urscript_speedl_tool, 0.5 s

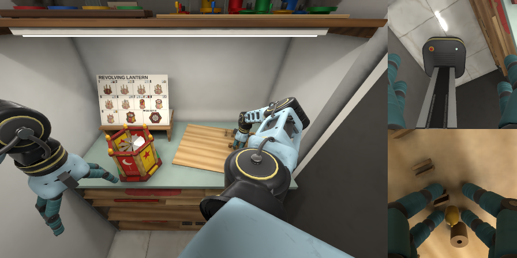R 276 632 593, -1 100 0, -57 0 -82, 20, tips 19 -18 131, 19 19 131, -19 18 131, -19 -18 131. L -264 344 157, 0 100 0, 50 0 86, 112, tips 19 66 131, 19 -66 131, -19 -66 131, -19 66 131. Base. Head -60 39. Camera 1458, 0 63 77, 100 0 0

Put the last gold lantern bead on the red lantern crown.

speedl(in_tool([0.001, 0.000, -0.014, 0.00, 0.00, 0.00]), a=5) # right
rq_move(229) # right
set_thumb([0.000, 0.001, 0.000]) # right
set_index([0.000, -0.003, 0.000]) # right
set_middle([0.000, -0.002, 0.001]) # right
set_ring([0.000, 0.001, 0.000]) # right
speedl(in_tool([0.000, 0.000, 0.000, 0.00, 0.00, 0.00]), a=5) # left
rq_move(0) # left
set_thumb([0.000, 0.000, 0.000]) # left
set_index([0.000, 0.000, 0.000]) # left
set_middle([0.000, 0.000, 0.000]) # left
set_ring([0.000, 0.000, 0.000]) # left
set_base([0.000, 0.000, 0.000])
set_head([0.00, 0.00])
